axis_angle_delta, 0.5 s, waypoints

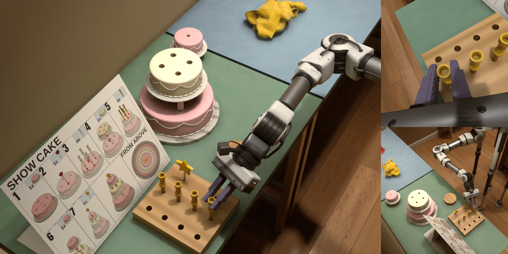R 462 541 117, -5 75 -66, 100 6 -1, 18. Base. Camera -121 974 1199, 56 -36 -75, -55 -84 -1

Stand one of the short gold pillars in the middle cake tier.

position: 13.4 -6.6 13.3; rotation: 0.00 0.00 -1.00 23.0; gripper: 1.3
base: 0.0 0.0 0.0
